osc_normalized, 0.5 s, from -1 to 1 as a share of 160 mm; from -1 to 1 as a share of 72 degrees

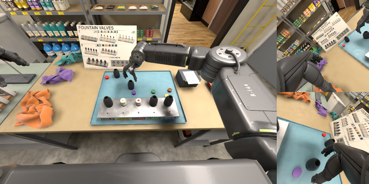R 558 37 98, -11 -14 -98, 61 77 -18, 66, tips 12 0 105, 20 78 106, 5 78 106, -8 34 56, -18 33 50. L 382 402 307, 0 0 -100, -100 0 0, 81, tips 13 10 103, 18 -89 104, 3 -89 105, -11 -90 102, -24 -88 86. Base. Head -1 53. Camera 127 0 528, 60 -2 -80, -2 -100 0

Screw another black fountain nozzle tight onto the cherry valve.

[0.006, 0.010, -0.292, 0.000, 0.000, 0.000, -0.35, 0.000, 0.042, 0.000, -0.004, -0.026, 0.000, 0.000, -0.041, 0.001, 0.000, 0.000, 0.000, 0.000, 0.000, 0.000, 0.000, 0.000, 0.000, 0.000, 0.000, 0.000, -1.00, 0.000, 0.000, 0.000, 0.000, 0.000, 0.000, 0.000, 0.000, 0.000, 0.000, 0.000, 0.000, 0.000, 0.000, 0.000, 0.000, 0.000, 0.000, 0.000, 0.000]
